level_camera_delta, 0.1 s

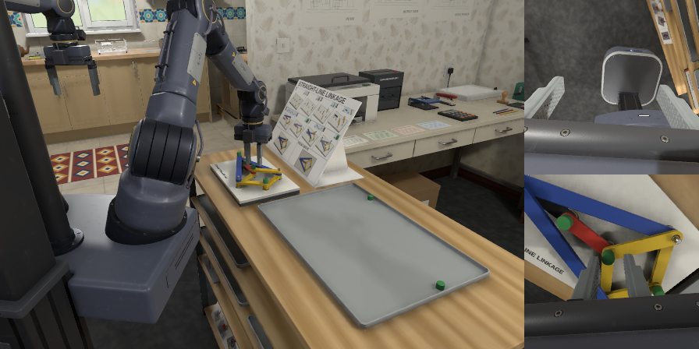R -35 453 1070, 0 100 -1, 93 0 -36, 28. L -534 209 1033, 0 100 0, 99 0 -14, 110. Base. Camera 536, -1 42 91, 100 2 0

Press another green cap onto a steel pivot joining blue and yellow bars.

R523487469500494500500 L500500500500500500500 B500500500
